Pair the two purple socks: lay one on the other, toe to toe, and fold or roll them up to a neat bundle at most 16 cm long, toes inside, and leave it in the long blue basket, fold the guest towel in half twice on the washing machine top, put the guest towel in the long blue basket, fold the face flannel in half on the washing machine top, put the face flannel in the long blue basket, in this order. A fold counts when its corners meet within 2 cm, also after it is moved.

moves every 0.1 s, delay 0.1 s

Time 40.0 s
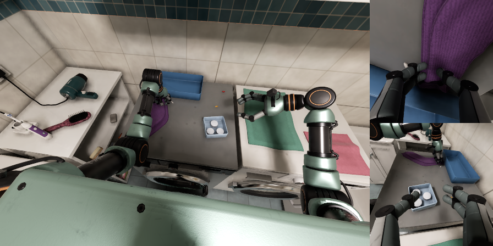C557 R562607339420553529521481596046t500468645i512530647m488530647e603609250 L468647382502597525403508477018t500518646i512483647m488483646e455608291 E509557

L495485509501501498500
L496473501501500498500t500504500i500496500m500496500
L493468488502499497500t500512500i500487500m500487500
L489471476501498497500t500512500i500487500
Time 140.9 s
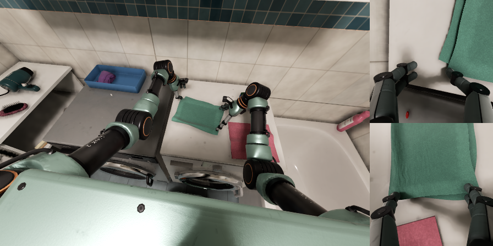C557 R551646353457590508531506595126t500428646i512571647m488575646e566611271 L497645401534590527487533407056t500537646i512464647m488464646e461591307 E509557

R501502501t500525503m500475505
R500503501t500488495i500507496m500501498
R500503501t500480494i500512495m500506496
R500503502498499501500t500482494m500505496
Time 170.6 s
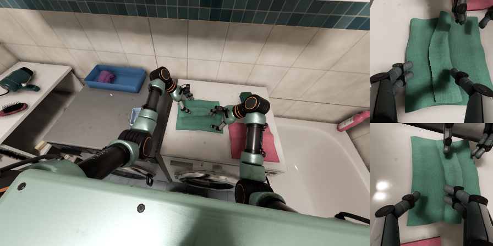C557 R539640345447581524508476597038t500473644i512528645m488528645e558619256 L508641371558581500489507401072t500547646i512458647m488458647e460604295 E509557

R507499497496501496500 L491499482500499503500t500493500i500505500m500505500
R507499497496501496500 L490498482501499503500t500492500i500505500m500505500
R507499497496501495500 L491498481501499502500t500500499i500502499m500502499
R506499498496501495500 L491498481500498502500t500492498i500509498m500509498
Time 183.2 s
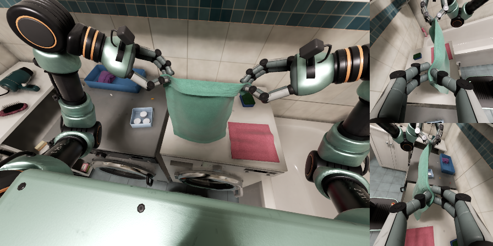C557 R543554315424556533512463592000t500493643i512507645m488508645e606594271 L490554323582556512488537408000t500506642i512490646m488490644e418595299 E509557

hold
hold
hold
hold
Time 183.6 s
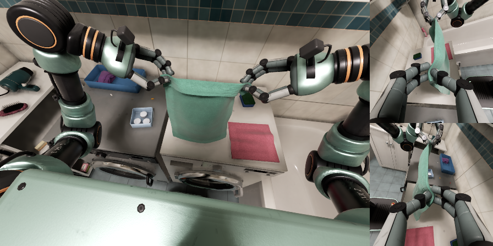C557 R543554315424556533512463592000t500493643i512507645m488508645e606594271 L490554323582556512488537408000t500506642i512490646m488490644e418595299 E509557

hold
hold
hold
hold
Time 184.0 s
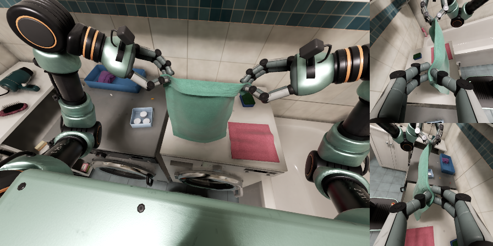C557 R543554315424556533512463592000t500493643i512507645m488508645e606594271 L490554323582556512488537408000t500506642i512490646m488490644e418595299 E509557

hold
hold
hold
R498500487492500502500 L498500487492501500500
R496501475485500503500 L496501475485501501500
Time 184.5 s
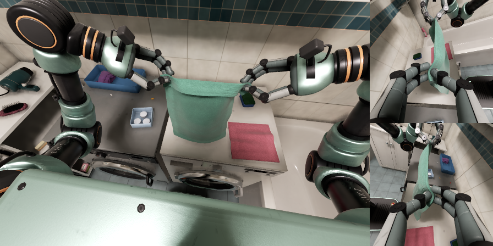C557 R543554315424556532512464592000t500493643i512507645m488508645e606594271 L490554322582556511488536408000t500506642i512490646m488490644e418595299 E509557

R496501470482500504500 L495502470482500501500
R496502470482500504500 L495503470482500501500
R497507475484500503500 L496507475484500501500t500480489
R498512485489500502500 L498512485488500501500m500516493
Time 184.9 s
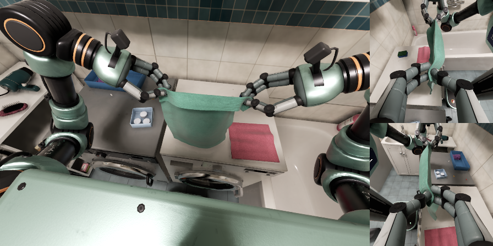C557 R541556303421559517514489598000t500493643i512507645m488508645e610593269 L488556310581558496487511401000t500506642i512490645m488490644e412594298 E509557

R501520503498500499500 L500519502498500502500
R503526519506500496500 L503525519508500502500t500480488
R504528526511500495500 L504528527512500501500i500520490
R504529528512500495500 L504530528513500501500i500521490
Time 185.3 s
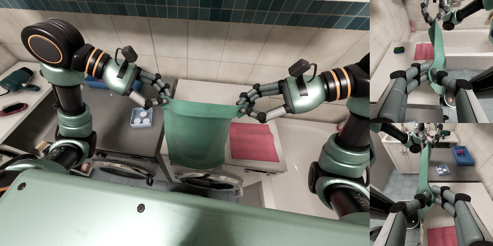C557 R541565306422561517514489599000t500493643i512507645m488508645e608598265 L489565313580560497487512401000t500506642i512490646m488490645e413599293 E509557

R504529528511501494500 L503530528513499502500
R504528528510501494500 L503528527511499503500
R504529530508502494500 L504529531509498504500
R505530532505502494500i500481490 L505529533507498504500
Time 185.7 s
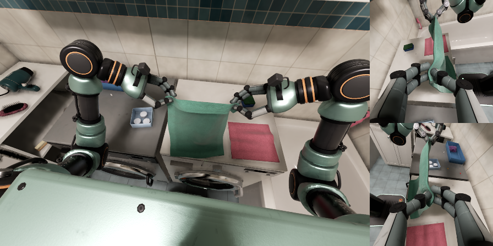C557 R543578319427563527512473595000t500493643i512507645m488508645e598607262 L490578326578562507487527405000t500506642i512490646m488490645e421608286 E509557

R505530534503502494500 L505530534504498505500
R505530535501502493500 L505530535503497506500
R505529535501503493500 L505529535503497506500
R505529535501503494500 L505528535503498506500
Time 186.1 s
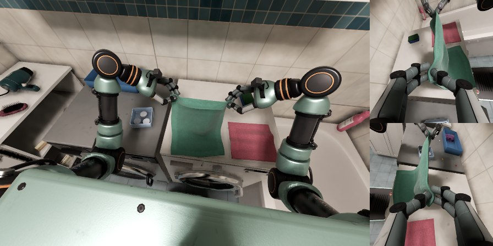C557 R545592334434568531512469594000t500493643i512507645m488508645e584612264 L492592342573567513488532406000t500506642i512490646m488490645e434613284 E509557

R505529535501503494500 L505528535503498506500
R505529535501503493500 L506529535503497506500
R504528535502503493500 L506529535503497506500
R504528535502503494500 L505528535503497506500
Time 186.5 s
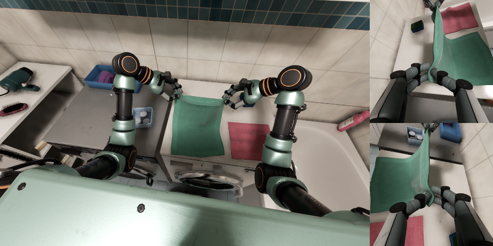C557 R547605350441574534513467594000t500493643i512507645m488508645e575612268 L495605357567573517488534407000t500506642i512490646m488490645e445613286 E509557

R505529536501503494500 L505529535503497506500
R505528535501503494500m500483492 L505529535503497506500
R505529536502502493500 L506529536503497506500
R505528535502502493500 L506528535503497506500
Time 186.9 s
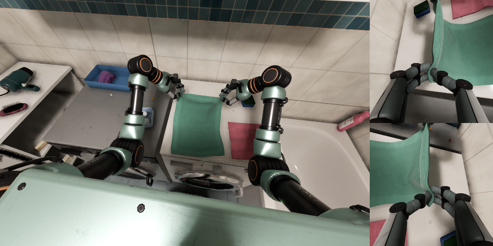C557 R549618365449578536513465593000t500493643i512507645m488508645e570609273 L497618373559577522488536407000t500506642i512490646m488490645e451610289 E509557

R505529536501503494500 L505529536503497506500
R505528535501503494500 L505528536503497506500
R505527536503503494500 L505527536504497505500
R505523535505503494500 L505523534506497505500
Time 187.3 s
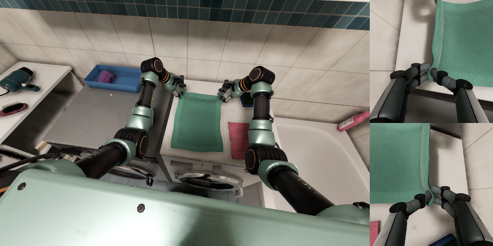C557 R551631381458582539512463592000t500493643i512507645m488508645e567603280 L499631388552582526487538408000t500506642i512490646m488490645e456604296 E509557

R505520534506503494500 L504520533508497504500
R505516532508503495500 L505516532509497503500
R505514532509503495500 L504514532510497502500
R505512530509503495500 L504512530510498502500i500520490
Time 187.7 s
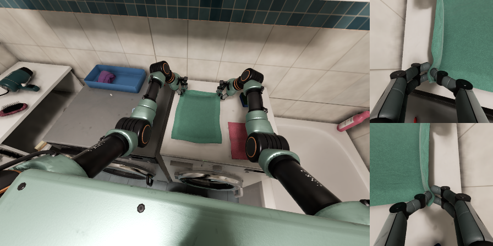C557 R554641396466581547511454588000t500493643i512507645m488508645e566595288 L501640403546581537488546412000t500506642i512490646m488490645e459596302 E509557

R503506519507502497500t500512493i500489494m500491495 L502507519507498502500t500489493i500513494m500509495
Rt500495500i500505499m500506499 Lt500506500i500497499m500496500
Rt500482503i500516501m500516501 L499497499t500519503i500486501m500486502
Rt500480503i500518501m500518501 L499497498t500521503i500484501m500484502
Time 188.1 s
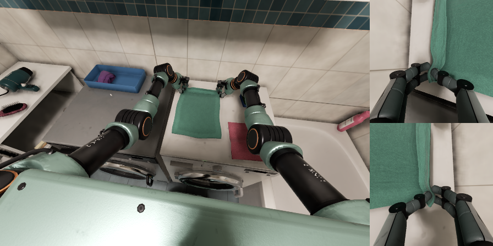C557 R555644403469579554511447584001t500492642i512510645m488510645e566590292 L502644410543579543488553416002t500509642i512489645m488488645e460591306 E509557

Rt500482503i500516502m500514502 Lt500518503i500486501
Rt500493501i500507501m500506501 Lt500507501i500494500m500494500
Ri500502500 Lt500501500
Rt500501500
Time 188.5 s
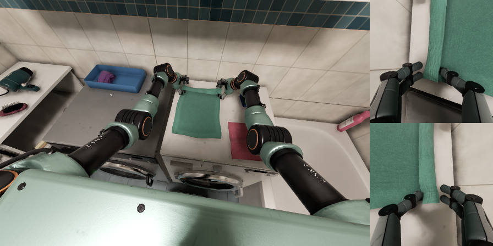C557 R555644403470579554511447584036t500473646i512526647m488525647e566590292 L502643410543579544489553416036t500528646i512475646m488475647e460591306 E509557

Ri500499500
R500496498t500496500i500504500m500504500 L500496498t500504500i500495500m500495500
R500485501t500493500i500508500m500508500 L500485501501500500500t500507500i500492500m500492500
R501474502t500493500m500507500 L499473502t500507500m500493500
R502470489496500499500i500505500 L494470490496500501500
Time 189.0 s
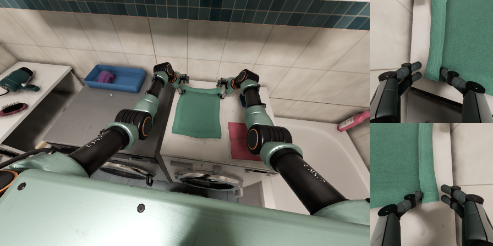C557 R555641403470579554511447584041t500470646i512528647m488528647e566589292 L502641411543579544489553416041t500530645i512471646m488471646e460591306 E509557

R504472472491501499500 L487472475491499503500
R505477458488501500500 L482478462488499504500
R506482452486501500500 L480482456487499504500
R505487451484501499500 L480486455485499505500
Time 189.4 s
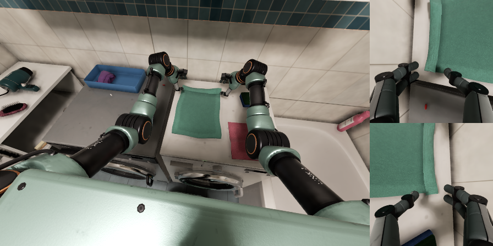C557 R557630394471584546512456589049t500466646i512533647m488533647e566594288 L497630402540584536488544411050t500534645i512467646m488467646e459595303 E509557

R505487451483501499500 L480487454484500505500
R505487451484501500500 L480487455485500505500
R505487454485501500500 L481488458486499505500
R503492470490500500500 L488492473490499503500
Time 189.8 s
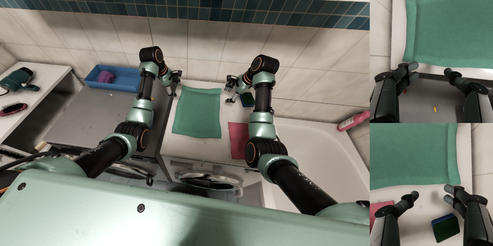C557 R559625373472592527513476596049t500466646i512533647m488533647e566600284 L489625383534592518486524404050t500534645i512467646m488467646e457600299 E509557

L496497489
R500500498
hold
R498502500499500499500 L501502500500501501500
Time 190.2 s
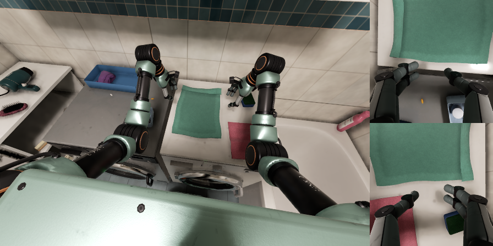C557 R560623366473594519513485598050t500466646i512533647m488533647e567601283 L486623376531594510487515402050t500534645i512467646m488467646e456601299 E509557

R490515504496501494500 L508515501498500507500
R480529510492501489500 L516530504496499513500
R475536514490501486500 L521536506495499516500
R477535514491501486500 L519535507495499515500
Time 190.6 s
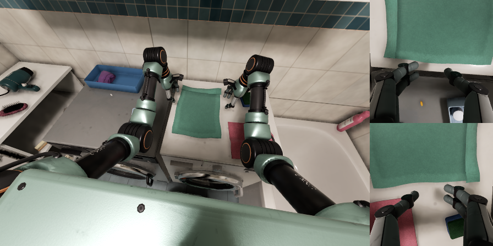C557 R556630368480597512513490599050t500466646i512533647m488533647e561598286 L489630378522597507486510402050t500534645i512467646m488467646e462599300 E509557

R481532510493501489500 L516532505496499513500
R486529506495500492500 L512529503498499510500
R492523502498500495500 L507523500499499506500
R497517499 L503517499
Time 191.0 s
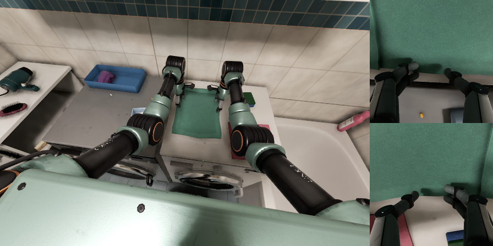C557 R548644372497600501513500599050t500466646i512533647m488533647e553589292 L495644380503600500486501401050t500534645i512467646m488467646e471591303 E509557

R499509498 L500508499
hold
L500504498
R500505499
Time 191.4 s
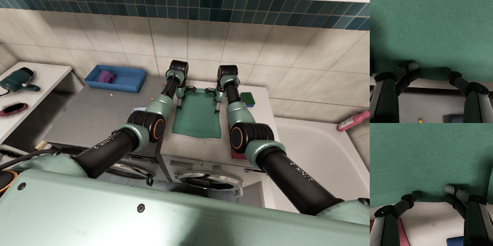C557 R548648374499600501513499599049t500467645i512533647m488533646e552588294 L496648381501600501487501401050t500534645i512467646m488467646e471589305 E509557

Rt500499500 Li500500501
Lt500500501
Rt500502500i500498500m500498500 Lt500498501i500502501m500502501
Rt500511500i500489500m500490500 Lt500490500i500510500m500510500
Ri500488500m500488500 Lt500488500i500512500m500512500
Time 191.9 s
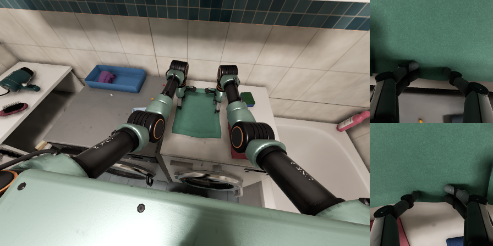C557 R548648374499600501513499599049t500466645i512532646m488532646e552587294 L496648381501600501487501401049t500534646i512467647m488467646e471589305 E509557

Rt500511500i500488500m500489500 Lt500487500i500512500m500512500
Rt500511500i500489500m500489500 Lt500488500i500512500m500512500
Rt500508498i500494499m500495499 L499504498t500491497i500507498m500506498
R500505498499500500500t500518493i500486495m500487495 Lt500481492i500515495m500515495
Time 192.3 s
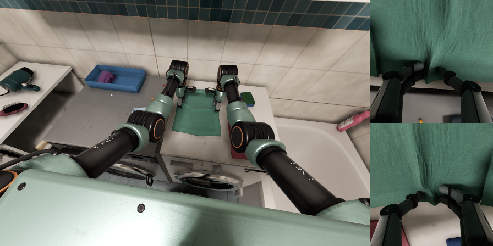C557 R548648374499600501513499599026t500477645i512521647m488521646e552587294 L496648381501600501487501401025t500521646i512479647m488480646e471589305 E509557

Rt500526487i500479491m500479492 Lt500473486i500522491m500521491
R500503497t500523489
Rt500516493i500485495 Lt500485493i500514495m500513495
Lt500488495i500511496m500510497
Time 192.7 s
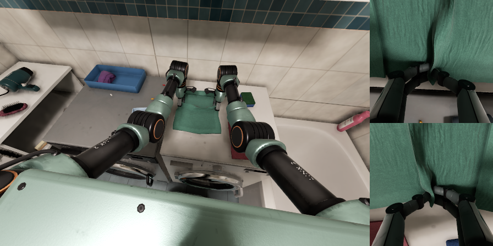C557 R547649374499600501513500599002t500491640i512510643m488509643e552587293 L496649380501600500487501401000t500507640i512490643m488491643e471589304 E509557

L499500498t500491496i500509497m500508498
Rt500514494i500487495m500489496 Lt500493497i500508498m500507498
Rt500511495i500489496m500491497 Lt500496499i500505499m500504499
Rt500508497i500491497m500493498 Lt500499500i500503500m500502500
Rt500506498i500493498m500495499 Lt500501501i500501500m500500501
Rm500494499 L499501498
Rt500515493i500486495m500488495 Lt500492497i500508497m500507498
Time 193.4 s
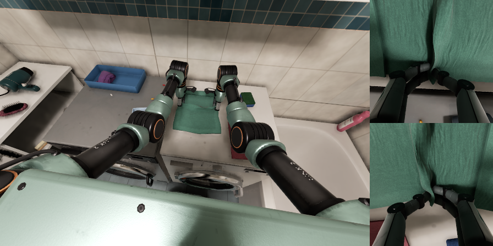C557 R547649374499600501513499599002t500491642i512510645m488510644e552587294 L496649381501600501487501401001t500508642i512490645m488490645e471589304 E509557

Rt500519490i500483493m500484493 Lt500483491i500515494m500514494
Rt500520489i500482492m500484492 Lt500480489i500517492m500517492
Rm500483493 Li500518492
Rt500520489
Lt500481489
Ri500482492
hold
R501502497
R501500497500500501500m500483492 L499499498500500499500
R501497497501500502500 L499496498500500498500
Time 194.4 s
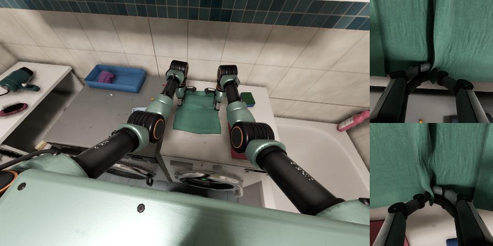C557 R547648374499600501513499599001t500491643i512509645m488509645e552587293 L496648381501600501487501401000t500507642i512491645m488491644e471589304 E509557

R501484497502501506500t500521488 L498483497500500493500
R502468496504501512500 L497467496501500487500m500517492
R502458495505500515500 L497458496501500484500
R502456494505500516500i500482492 L496456495501500483500
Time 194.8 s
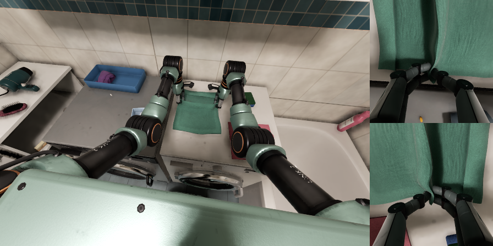C557 R548640372487599505514497599000t500491643i512509645m488508645e554591290 L496640379514599502487504401000t500507642i512491645m488492644e469593302 E509557

R502457495505500516500 L497457496501499483500t500480488
R502458496505500517500 L497458497500499483500
R502458496505501517500 L497458497500499483500
R502458496505501517500i500482491 L497458497500499483500i500518491
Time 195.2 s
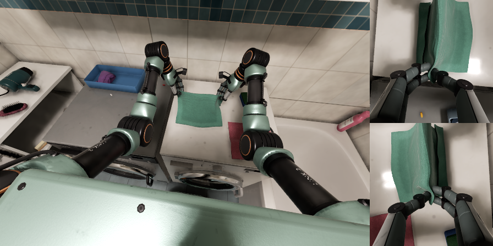C557 R548622371464593512516493599000t500491643i512508645m488508645e561594289 L495621379538593503490508401000t500507642i512491645m488492644e461595303 E509557

R501458491505501517500 L496458491500499482500
R500460484505501517500 L495460484500499482500
R498468471504502517500 L493469471500499483500
R496477457504502517500 L492477459499498484500
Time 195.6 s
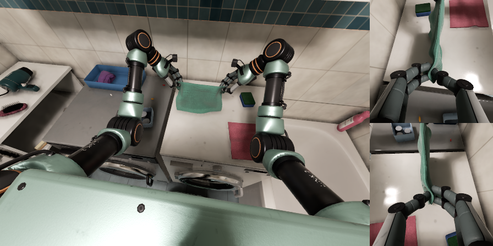C557 R547604367443580520520490597000t500491642i512508645m488508645e570596287 L494604374560580505494511401000t500507642i512491645m488492644e451597303 E509557

R494487449502501514500m500483492 L491487451497499487500
R494492446500500511500 L491492447496501490500
R494495447498499509500t500521488 L491494447495502493500
R493495448496498508500 L491495448494502495500
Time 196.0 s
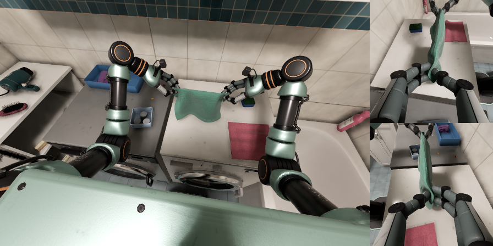C557 R545598346430568523523491597000t500491642i512508645m488508645e578608273 L491598353573569503496508400000t500507642i512491646m488492644e439607293 E509557

R493495448495497506500 L491495448494502496500
R494495448494497505500 L491494448493503496500
R494494446494497505500 L490494447493504497500
R493494446495496505500i500482491 L490495447493504497500
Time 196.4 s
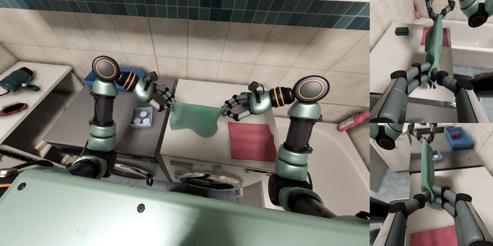C557 R542596324424563516520499598000t500491643i512508645m488508645e585614259 L488596331576564495493500400000t500507642i512491646m488492644e427613281 E509557

R494496448494496505500 L491496448493503497500
R494499450493496504500 L492498450492503497500
R495502454493497504500 L492502455492503498500
R495504457492497504500t500522488 L492505458491503498500
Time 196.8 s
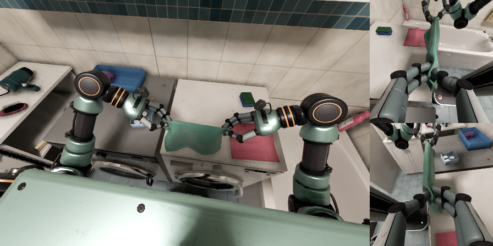C557 R538595302420560507515509599000t500491643i512508646m488508644e596615245 L485595310578561485488491401000t500507642i512491646m488492644e409612270 E509557

R496506460491496503500 L493507460491503499500
R496509462490496503500m500483492 L494508463490504499500
R496515467491497503500t500522487i500481490 L494514468491504500500
R497521471492497502500 L495521472492503500500
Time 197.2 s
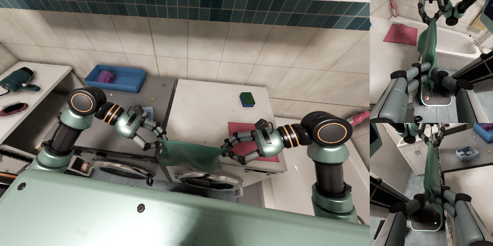C557 R536598285418556495509522597000t500491643i512508646m488508644e606612230 L483598293577557473483478404000t500507642i512491646m488492644e393604258 E509557

R499528482495498500500 L497529482495502501500
R500534493498500497500 L498534493499500503500
R501538500500501496500 L499537501501499504500
R501539502501501496500m500482492 L499538503502499504500
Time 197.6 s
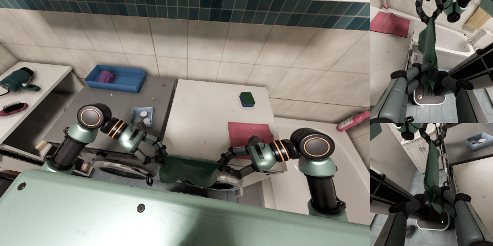C557 R535610279418557490508527596000t500491643i512508646m488508645e602614218 L482610286575558468481472406000t500507642i512491646m488492644e394606247 E509557

R502538504501501495500 L500538504503499504500
R502537506501501495500 L500538506503499504500
R503532513502501495500 L501533514503499504500
R504527523502501495500 L503527524503499504500
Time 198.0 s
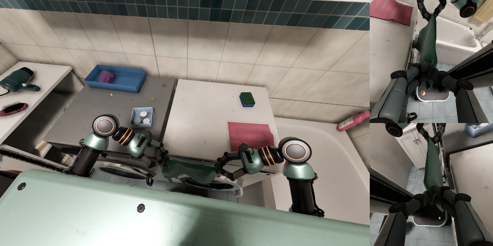C557 R536625281422562492510526596000t500491643i512507646m488508645e589619213 L482626288573562470483474405000t500507642i512491646m488492644e406615239 E509557

R505522531502501495500 L504521531504499504500
R506519534502501495500 L505517533504499504500
R506516534503501495500 L505515534504499504500
R505514532503501496500 L504514532503499504500
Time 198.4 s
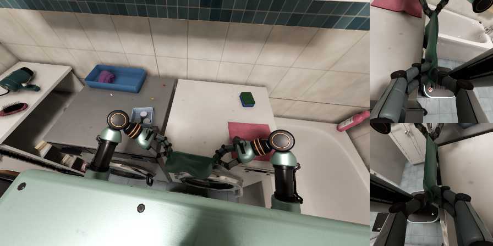C557 R537635294426567495513522597000t500491643i512507646m488508645e578623221 L484635301569567474486478404000t500507642i512491645m488492644e421621243 E509557

R505514532503501496500 L504514532504498503500
R505513533503501496500 L504513532504498503500
R505511535503501495500 L505510535504499504500
R505508536502501495500 L505508537503500504500
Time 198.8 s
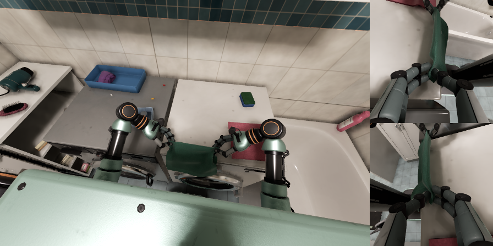C557 R539641308429571498515517597000t500491643i512507646m488508645e573624233 L486641316567572479488482402000t500507642i512491645m488492644e431623253 E509557

R506506537502501495500 L506505538503499504500
R506504538501501495500 L505504538503499505500
R505503538501501494500 L505503538503499505500
R505502538500500493500 L505502538502500506500
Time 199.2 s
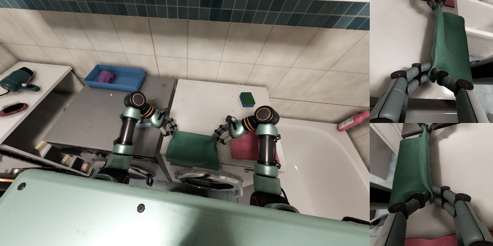C557 R542644325435576500517515597000t500491643i512507646m488508645e570622247 L488644332562576482490485402000t500507642i512491645m488492644e439621265 E509557

R505502538499499493500 L506502537501501507500
R505502539498498492500t500523487 L506502538501501507500
R506502539497498492500 L506502539499502507500
R505501539495498493500 L506501539497502507500
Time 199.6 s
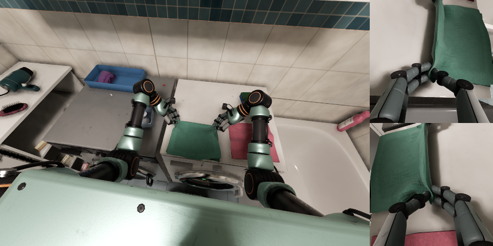C557 R544645341443582496516516597000t500491643i512507646m488508645e567615264 L490645349554582481489484402000t500507642i512491645m488492644e447616280 E509557

R505501537495498495500 L506501537497502507500
R505501535496498496500 L505501535497502506500
R504500524497499497500 L504499524
R502499509 L501499509
